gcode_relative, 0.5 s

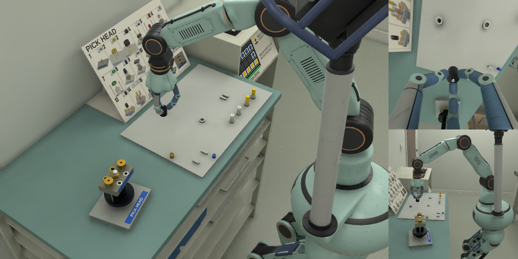R 481 221 143, 0 -1 -100, -100 4 0, 20, tips 0 -19 146, 16 9 146, -15 9 146. Base. Camera -285 889 1041, 49 -52 -70, -72 -69 1

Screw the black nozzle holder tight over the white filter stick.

G91 G1 X-41.6 Y105.1 Z28.1 A0.1 B-0.2 C15.8 S5.8
